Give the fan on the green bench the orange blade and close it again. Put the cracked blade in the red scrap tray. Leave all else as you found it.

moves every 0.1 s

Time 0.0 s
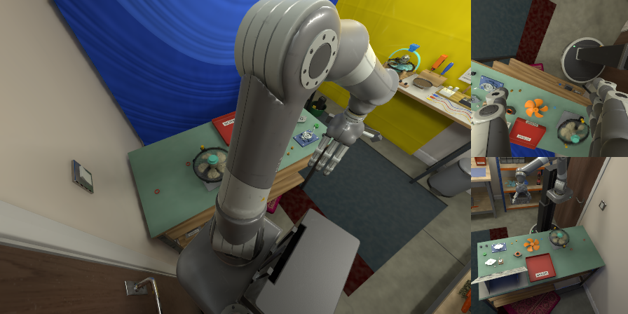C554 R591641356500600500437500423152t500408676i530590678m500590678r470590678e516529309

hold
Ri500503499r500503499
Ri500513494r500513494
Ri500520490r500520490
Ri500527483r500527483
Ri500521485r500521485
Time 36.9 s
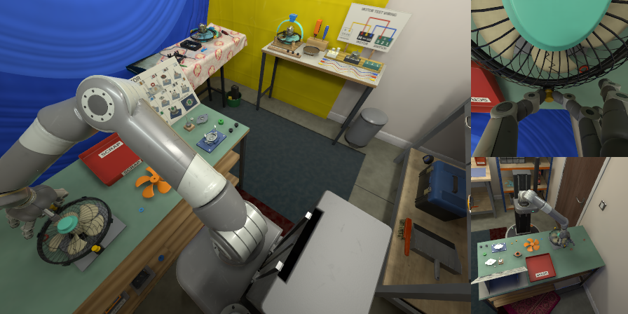C554 R328667311462591519447495415007t500482675i530599675m500513677r470599675e440561325

Re501499500
hold
R501496500500502500500
R501496499500508500500
R501496499500516500500
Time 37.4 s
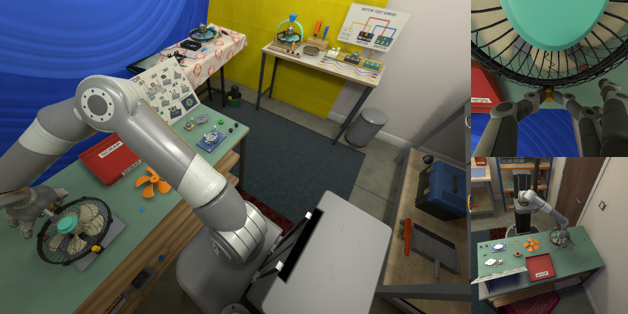C554 R328666311463591520443495418007t500482675i530599675m500513677r470599675e439561324

R500496499501519500500
R501498498501517500500
R501501499500503499500
R501502501500488499500
R502501502500481500500e511501519
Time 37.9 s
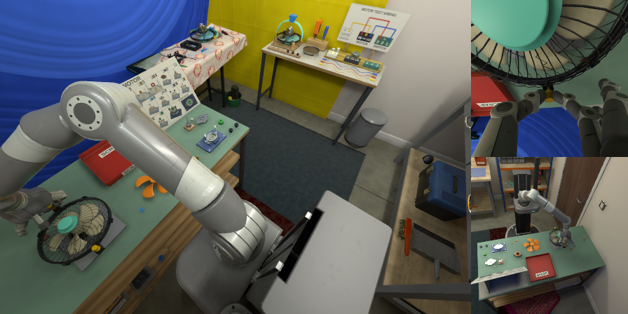C554 R328665311466591525433495426007t500483675i530599675m500513677r470599675e437560320

R502501502500482500500
R501501501500489500500
hold
R500500500
hold
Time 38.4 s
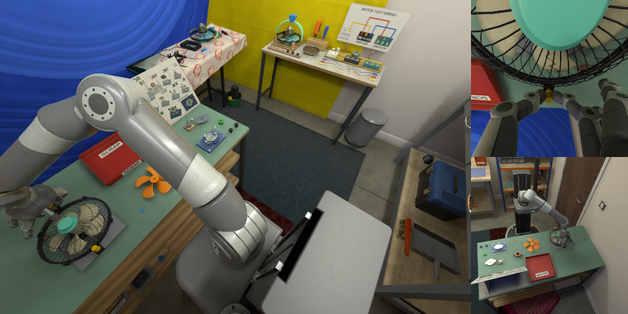C554 R329665311462590519447496415007t500483675i530599675m500513677r470599675e440560325

R500499500t500515493m500476489
R500495500t500513494m500479490
R500490500t500512495m500481492
R500485501t500510496m500483493
R500484501499501500500m500484493
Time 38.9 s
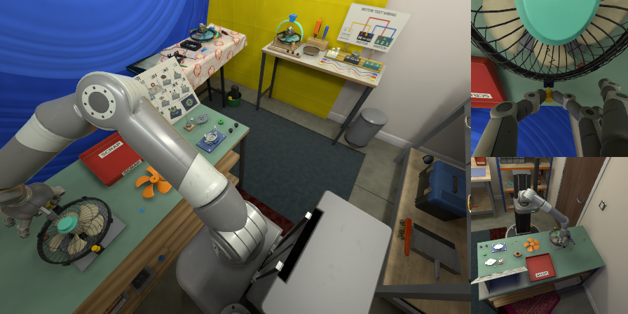C554 R329661311462590519447495415008t500483675i530599675m500514678r470599675e441559325

R501489505496505498500t500509497m500485494
R502497509493510497500
R502504513491513496500m500486494
R503508514490514496500t500509496
R504510515489514496500
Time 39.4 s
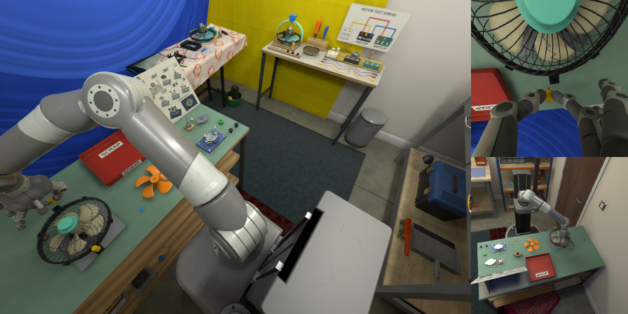C554 R330661316470594513432488428008t500482675i530599675m500514678r470599675e441561328

R504510515489514496500t500508497m500487495
R503510514490514496500
R503510514490515496500e497517513
R503511514490515496500
R504511515490514496500
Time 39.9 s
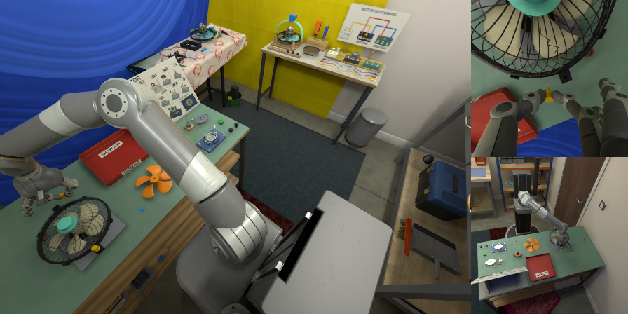C554 R332666323479598501414482453008t500482675i530599675m500514678r470599675e440569335

R503510514490514496500
R503510514489514496500
R504511514489514496500
R505511514490515496500
R505511513490515496500
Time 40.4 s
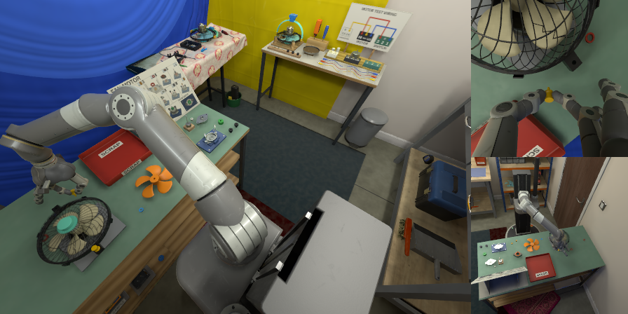C554 R334672331485598486403483482008t500482675i530599675m500514678r470599675e439577341

R505512512490514496500
R506513511490514497500
R509513508489514497500
R513514503490514499500
R516516497491513500500e519506520
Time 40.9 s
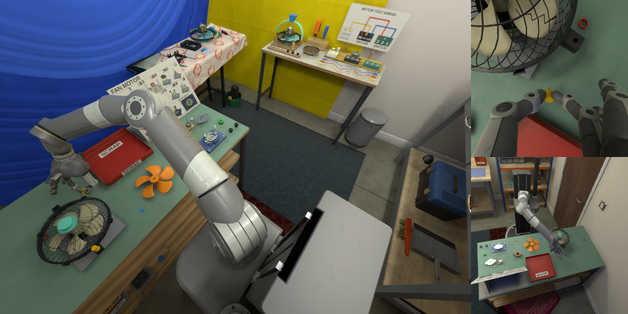C554 R339679335485595471401488512008t500482675i530599675m500514678r470599675e443584348

R513516495494509500500e515507516
R507515497497504500500
R502510498
hold
hold
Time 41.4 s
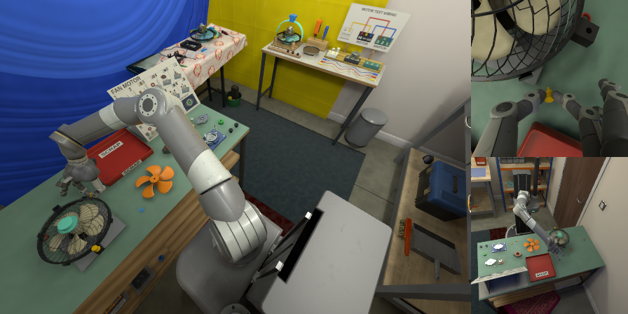C554 R342686334482593467403489521008t500482675i530599675m500514678r470599675e447587353

hold
hold
hold
R500500500
R500501500
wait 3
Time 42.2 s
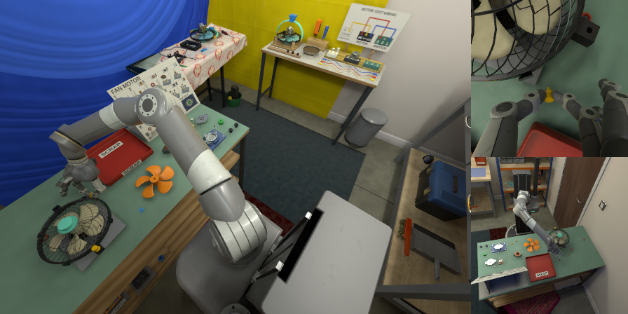C554 R342686334482593467403489521008t500482675i530599675m500514678r470599675e447587353

R500503500
R500507500
R500509500
R500508500
R500505500
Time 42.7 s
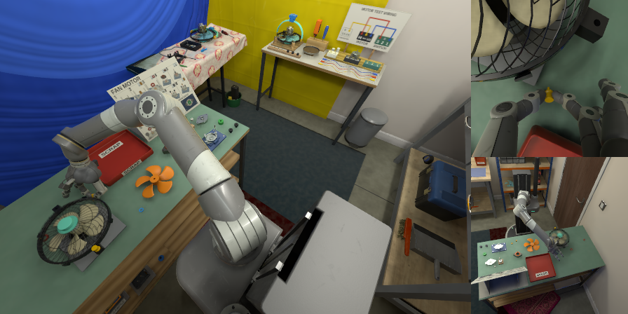C554 R342689333482593467403489521008t500482675i530599675m500514678r470599675e446589353

hold
hold
R500502500
R500503500
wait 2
R500501500
R500499500t500506498m500490496
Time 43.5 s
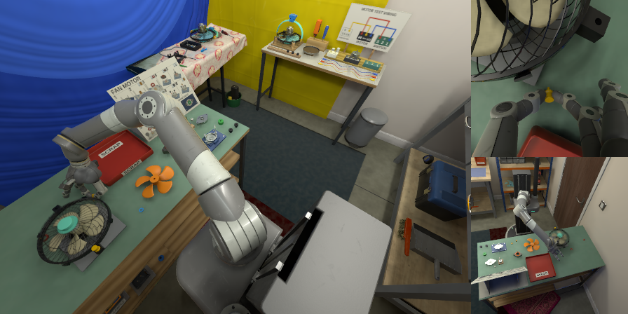C554 R342690333482593467403489521008t500482675i530599675m500514678r470599675e446589353

Rt500502499m500497499
R500499500t500499500m500501500
Rt500498500m500502500
Rt500497500m500503500
Rt500496500m500504500
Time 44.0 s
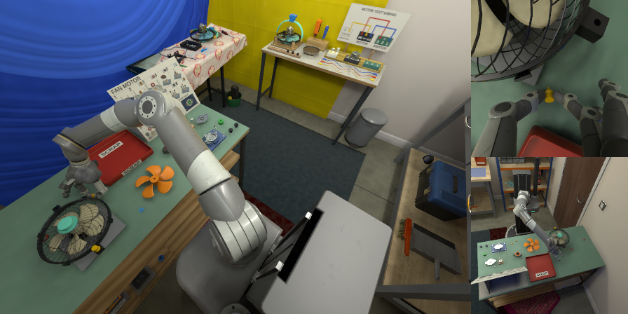C554 R342689333482593467403489521014t500480675i530599675m500517678r470599675e446589353

Rt500492500i500512492m500508500r500512492
Rt500495500i500515491r500519488
Ri500516490r500519487
Rt500498501i500514490r500513490
Ri500507494
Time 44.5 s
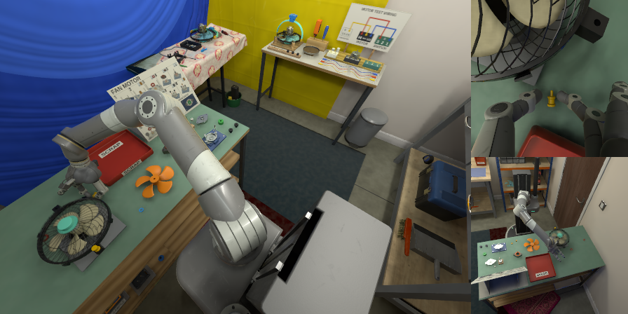C554 R342689333482593467403489521027t500474676i530618663m500524678r470618663e446589353

Ri500505496r500505496
Ri500505496r500505496
Rt500499500r500505496
Ri500504496r500503497
R500500500
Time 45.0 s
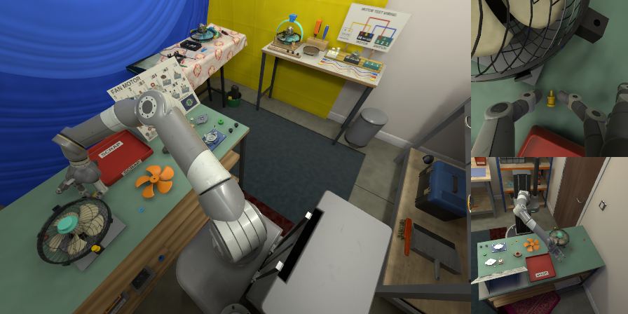C554 R342689333482593467403489521027t500474676i530623658m500524678r470624658e446589353

hold
hold
R500498500t500499500
R500491500
R500482500
R501473500503497500500
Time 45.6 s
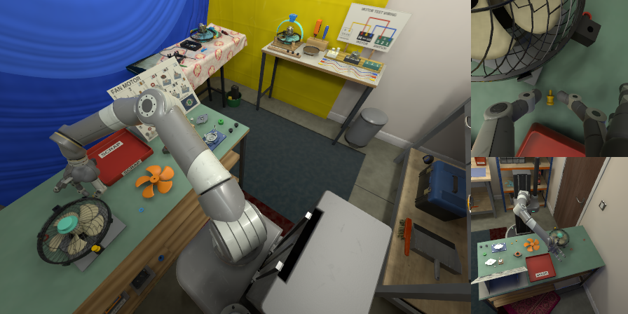C554 R342685333482593467403489521028t500473676i530624657m500524678r470625657e447587353

R500465500506493500500
R499457498508490499500
R500451497509488498500e497474481
R504453492511486499500
R509459487511486500500t500501500
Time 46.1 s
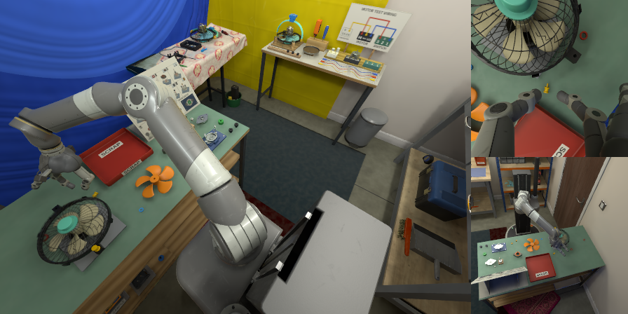C554 R343662332488597479401488500028t500473676i530624657m500524678r470625657e447572344

R515468478511486501500
R519476473512486502500
R522482469512486503500
R524486466511486503500e520469481
R527491464511487503500e520472481
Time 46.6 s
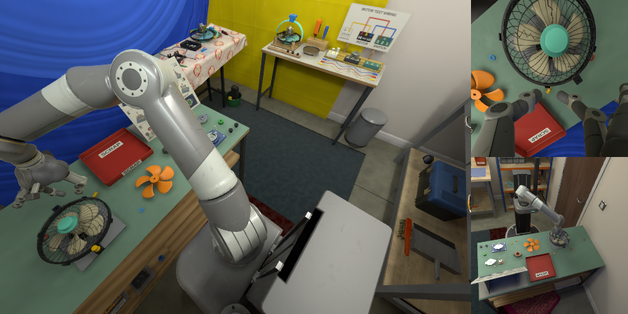C554 R353649318486599498405486471028t500474676i530624657m500524678r470625657e456553333

R528494462511487503500
R529495459511486504500
R530497458510486504500
R531498458510486504500
R531499459511487504500e519478467
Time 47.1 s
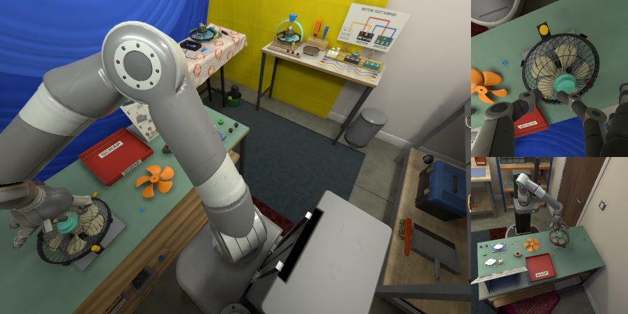C554 R369647296476596514418488444028t500474676i530624657m500524678r470625657e468537317

R530502459511487504500
R528507462510486504500
R523516469509487504500
R518523476508488504500
R510524486505491503500
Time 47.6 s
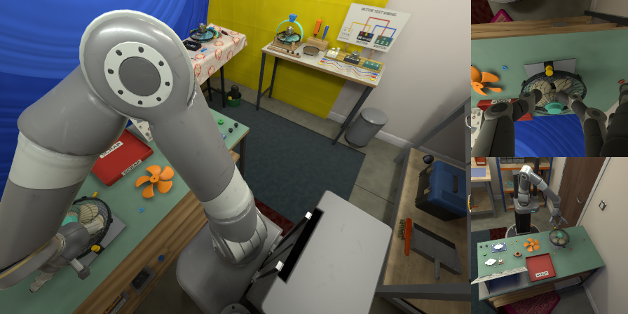C554 R382653277464590525435495424028t500474676i530624657m500524678r470625657e473529301

R504520495503495502500
R502511499501498501500
hold
R500500500
hold
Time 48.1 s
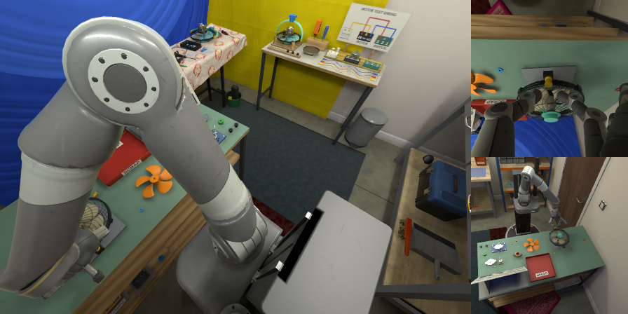C554 R384659276460588525439495421028t500474676i530624657m500524678r470625657e470530300

hold
R500506500
R500513501
R500515501
R501514500
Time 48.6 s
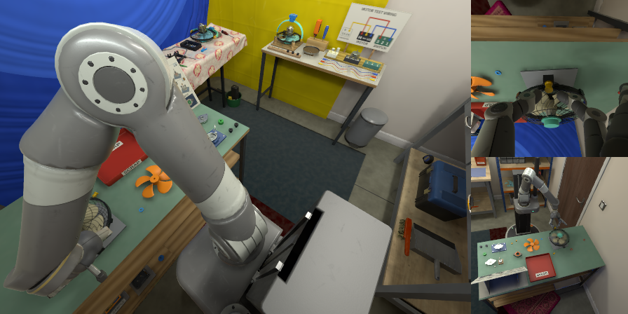C554 R384663276461588525439495421028t500474676i530624657m500524678r470625657e466532301

R501512500
R500511500
hold
hold
R500500500
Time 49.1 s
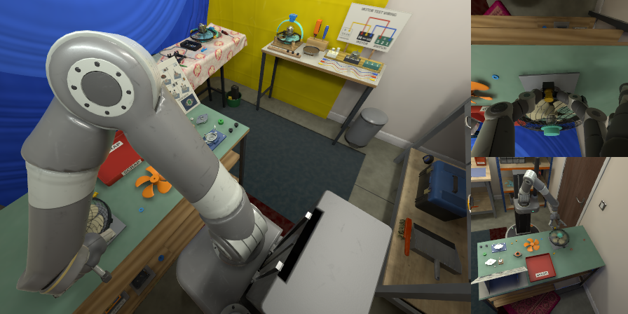C554 R384668276461588525439495421028t500474676i530624657m500524678r470625657e462534302

hold
R500500500t500504500m500495500
Rt500505500
Rm500495500
Rt500505500m500495500
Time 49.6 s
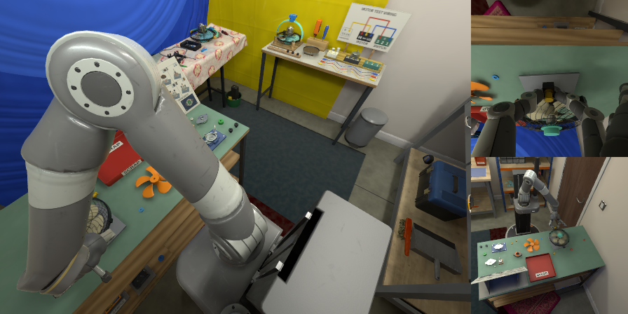C554 R384668276461588525439495421019t500478676i530624657m500520678r470625657e462534302

Rt500505500m500495500
Rm500495500
Rt500502499m500495498
Rt500504498i500496504m500493497r500495504
Ri500494505r500493506
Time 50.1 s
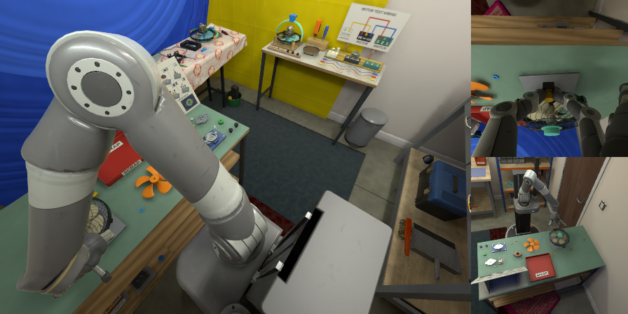C554 R384668276461588525439495421011t500480676i530624658m500515678r470624658e462534302

Rt500506498i500493506m500492497r500493506
Rt500507498m500491497r500493505
Rt500508498i500494504m500490497r500494505
Rt500508497i500495504m500489496r500493505
R500500500501498500500t500509497i500492505m500488495r500492505
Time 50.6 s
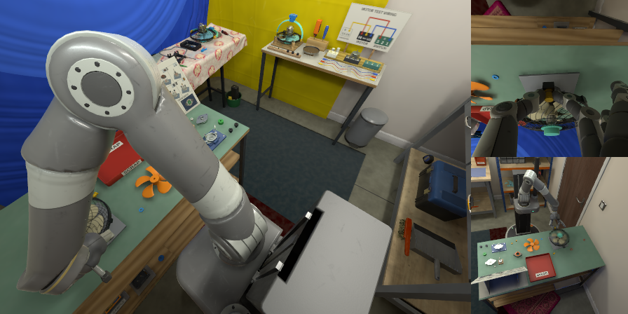C554 R384668276461588525439495421009t500481676i530614665m500514678r470613666e462534302

R500499501501491500500i500492505r500493505e506498504
R501498501500485500500i500492505r500492505
R501497501499481501500t500510497i500492505m500487495r500492505
R501497501500483501500t500511496i500492505m500484493r500495503
R500497500500497500500t500512495i500493504m500482492r500497502
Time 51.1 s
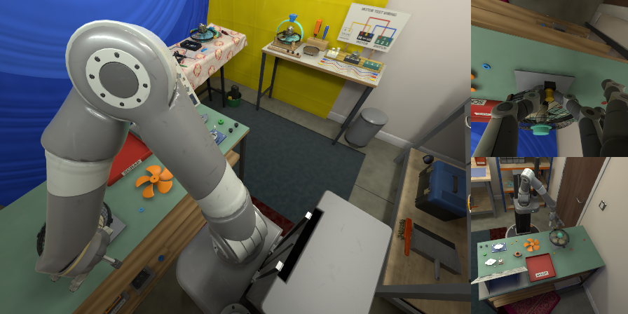C554 R384667276455588515461495408008t500483676i530602673m500514678r470602674e468532304

R499496499500512500500t500513495i500496502m500479491r500499500
R499496498500519500500i500499500m500478490r500500499
R500497498500518500500t500514494
R500497499500511500500t500515494m500477489r500499500
R501497500t500516493m500476488r500498501
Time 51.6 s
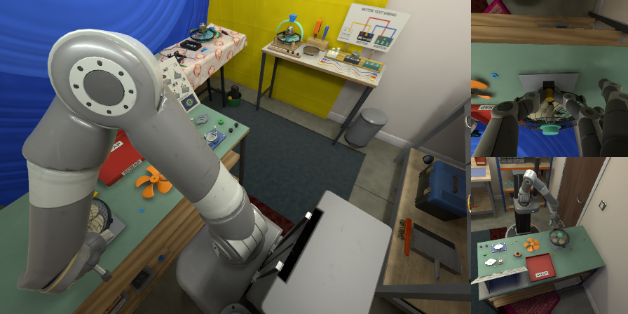C554 R384667276460588525439495421007t500483676i530599674m500513678r470601673e463534302

Rt500517493i500499500m500475488r500497502
Ri500497501m500474487r500496502
R501497500500499500500
R501497500500492500500
R501497501500484500500t500516493i500498501m500476488r500498501e514496505
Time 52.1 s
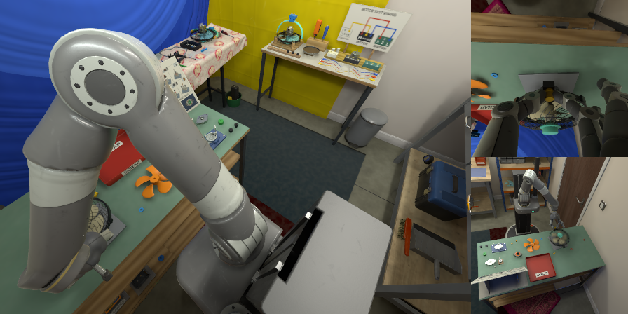C554 R384667276459588523443495418007t500483676i530596675m500513678r470596675e464533303

R502497502500481500500
R502497502500484501500
R501497500500497501500m500475488
R500497499500511500500
R499497498500518500500
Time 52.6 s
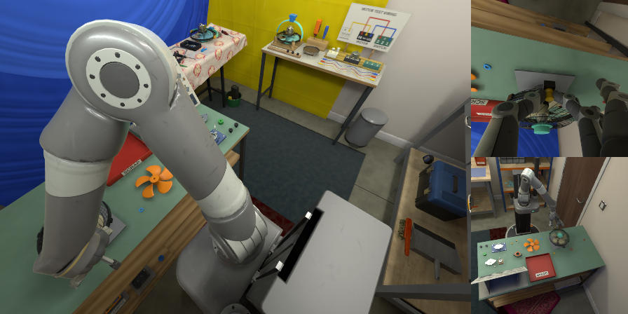C554 R384667276456588518454495411007t500483676i530595676m500513678r470595676e467532303

R500497498500519500500
R500497499500512500500
hold
R501497500
hold
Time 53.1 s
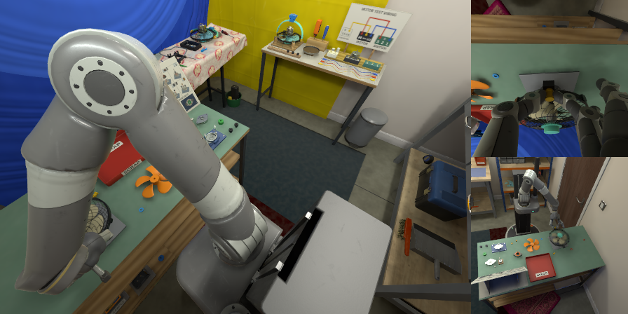C554 R383667276460588525439495421007t500483676i530595676m500513678r470595676e463534302

R501497500500498500500t500515493m500476488
R501497500500492500500
R502497501501485500500e513496505
R502497501500481500500
R502497501500483500500
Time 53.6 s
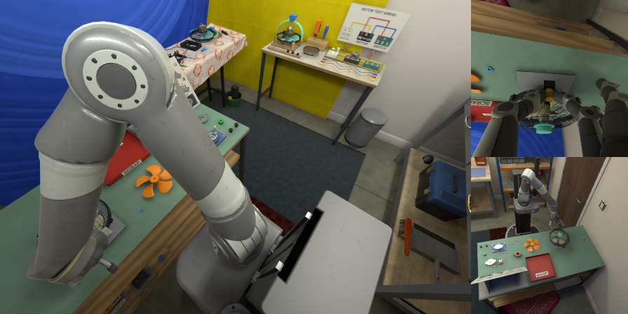C554 R384666276456588517455495411007t500483676i530595676m500514678r470595676e468532304

R501497500500497500500
R500497499500512500500
R499497498500518500500
R500497498500518500500t500516493m500475487
R501497499500512500500
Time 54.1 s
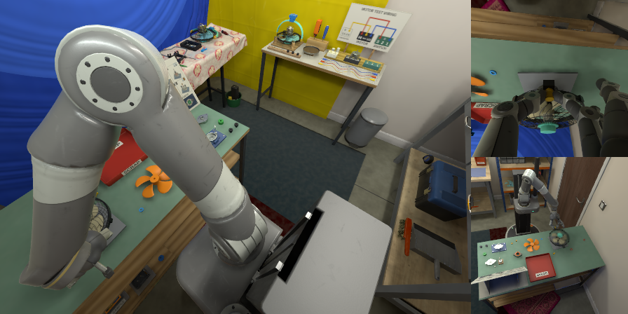C554 R383666276460588524442495419007t500483676i530595676m500513678r470595676e464533303

hold
hold
hold
R501494500t500514494m500477489
R501488500t500512495m500480491
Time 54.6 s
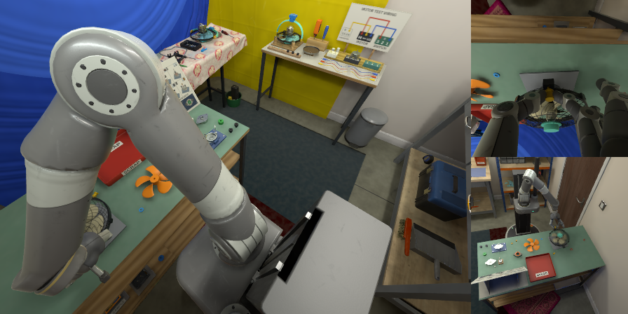C554 R384665276460588526439495421007t500483675i530595676m500513678r470595676e465533302

R504485500t500509496i500499501m500484493r500499500
R506485501t500505498m500490496
R511482503499501500500t500504499i500501500m500493497r500501500
R515479506498503500500i500502499r500503499
R517481508497505499500i500503498m500492497r500504498e541485467
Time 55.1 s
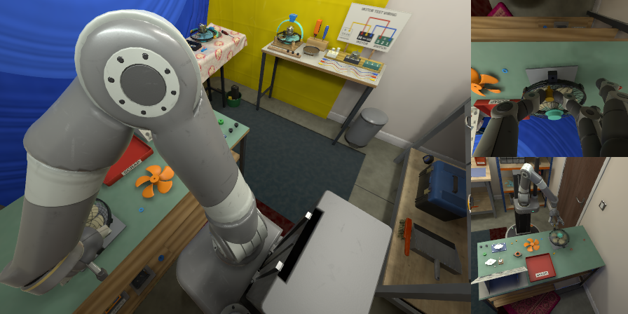C554 R388655277460588525437494422009t500482676i530595676m500514678r470596676e479527295

R517490512494508498500t500506498m500490496r500502499e534489464
R515497516492511498500t500507497i500500499m500489495r500499500e526494466
R514502521490514498500t500508497i500499501m500487495
R514505522489515498500t500507497i500498501m500489495r500498501
R514507522489515498500t500504499i500499501m500493498
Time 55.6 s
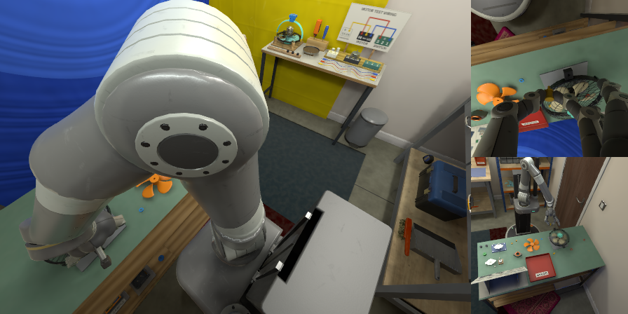C554 R397654286468593519422485439008t500483676i530596675m500514678r470596676e492523277

R513508522489516498500i500502499r500503499
R513509522489516498500i500504498m500493497r500504498
R513509523489515498500i500505498m500492497r500505498
R513509523489515498500
R513509522489515498500
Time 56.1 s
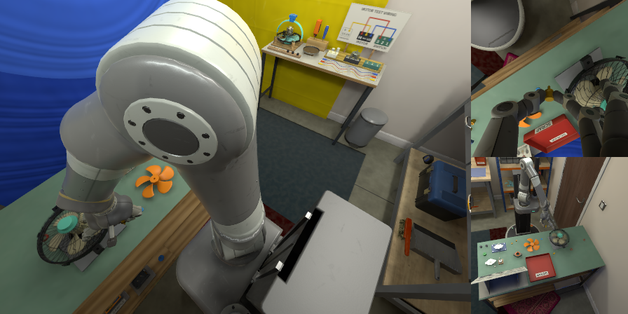C554 R404659298475597507408478468009t500482676i530601674m500514678r470601674e492523282

R513509522489515498500i500501499r500501499
R512509522490515498500
R511510523490515498500
R509511523489515498500
R507511522489515498500
